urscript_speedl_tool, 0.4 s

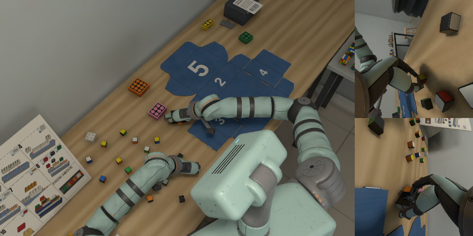R -2 1154 737, -5 87 48, -99 0 -11, 69, tips 12 -1 104, 20 80 105, 6 82 106. L 37 1162 545, 8 82 57, -99 0 14, 11, tips 13 -22 104, 13 -55 105, 5 -37 53. Base. Camera 1185, -1 84 54, 100 1 0

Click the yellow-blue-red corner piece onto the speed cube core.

speedl(in_tool([0.003, 0.003, -0.004, -0.01, -0.59, -0.01]), a=5) # right
rq_move(135) # right
set_thumb([0.000, 0.031, 0.000]) # right
set_index([0.000, -0.035, 0.000]) # right
set_middle([0.000, -0.032, 0.000]) # right
speedl(in_tool([-0.072, 0.111, -0.042, -0.29, 0.14, -0.49]), a=5) # left
rq_move(198) # left
set_thumb([0.000, 0.003, 0.000]) # left
set_index([0.000, -0.006, 0.000]) # left
set_middle([0.000, 0.001, 0.018]) # left
set_base([0.000, 0.000, 0.000])
